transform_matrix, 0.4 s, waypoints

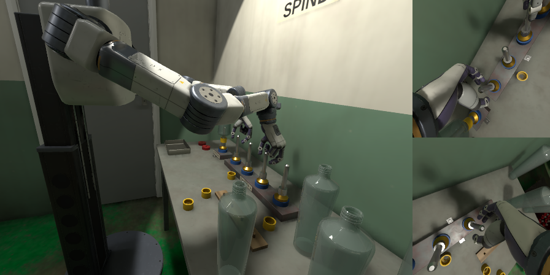R 653 -110 884, -20 29 -94, 58 -73 -35, 40, tips 15 19 124, 24 74 125, 6 74 126, -10 40 66, -21 39 60. L 609 119 885, -34 8 -94, -91 24 35, 41, tips 14 -19 124, 24 -75 126, 6 -75 125, -10 -41 66, -21 -39 59. Base. Camera 304 -748 1166, 15 94 -30, 99 -15 4
right matrix: 0.790 0.580 -0.200 0.653 0.613 -0.735 0.289 -0.110 0.021 -0.351 -0.936 0.884; gripper: 0.040; thumb: 0.015 0.019 0.124; index: 0.024 0.074 0.125; middle: 0.006 0.074 0.126; ring: -0.010 0.040 0.066; little: -0.021 0.039 0.060
left matrix: -0.253 -0.906 -0.340 0.609 -0.968 0.239 0.083 0.119 0.006 0.350 -0.937 0.885; gripper: 0.041; thumb: 0.014 -0.019 0.124; index: 0.024 -0.075 0.126; middle: 0.006 -0.075 0.125; ring: -0.010 -0.041 0.066; little: -0.021 -0.039 0.059
base: 0.000 0.000 0.000

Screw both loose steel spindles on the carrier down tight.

right matrix: 0.635 0.767 0.090 0.651 0.726 -0.633 0.269 -0.110 0.264 -0.105 -0.959 0.853; middle: 0.006 0.073 0.125; little: -0.021 0.039 0.059
left matrix: 0.563 -0.824 0.062 0.608 -0.788 -0.558 -0.260 0.119 0.249 0.098 -0.964 0.855; thumb: 0.015 -0.019 0.124; index: 0.024 -0.075 0.125; ring: -0.010 -0.040 0.065; little: -0.021 -0.039 0.058
